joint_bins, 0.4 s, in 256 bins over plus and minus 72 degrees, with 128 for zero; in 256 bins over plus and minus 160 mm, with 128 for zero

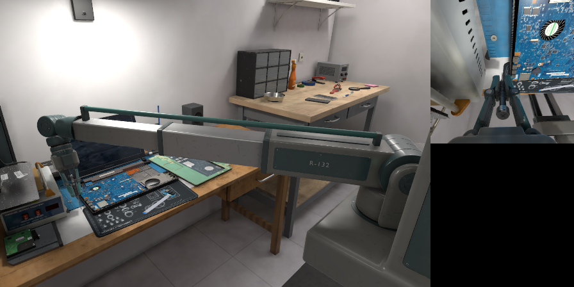R joints -31 90 270 270 11 -109 -146, 820 518 73, -37 -1 -93, -2 -100 1, 10. Torso joints 543. Base. Camera -75 719 576, 67 -63 -38, -68 -73 1

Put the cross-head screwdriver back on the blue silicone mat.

128 127 128 128 128 129 128 1 128 128 128 128
